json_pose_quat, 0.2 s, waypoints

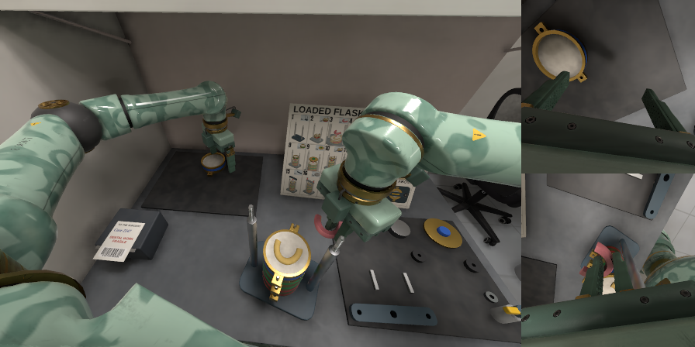R 352 -30 205, -1 -1 -100, -67 -74 1, 15. L 535 342 106, 0 1 -100, -47 -88 -1, 108. Base. Camera 133 32 539, 64 27 -72, 39 -92 0
{"right": {"position": [0.352, -0.030, 0.205], "rotation": [0.004, 0.933, -0.361, -0.001], "gripper": 0.015}, "left": {"position": [0.535, 0.342, 0.106], "rotation": [0.005, -0.970, 0.243, 0.003], "gripper": 0.108}, "base": [0.000, 0.000, 0.000]}

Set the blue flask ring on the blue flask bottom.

{"right": {"position": [0.324, 0.002, 0.221], "rotation": [0.005, 0.930, -0.367, -0.002], "gripper": 0.009}, "left": {"position": [0.563, 0.383, 0.097], "rotation": [0.008, -0.970, 0.243, 0.000]}}
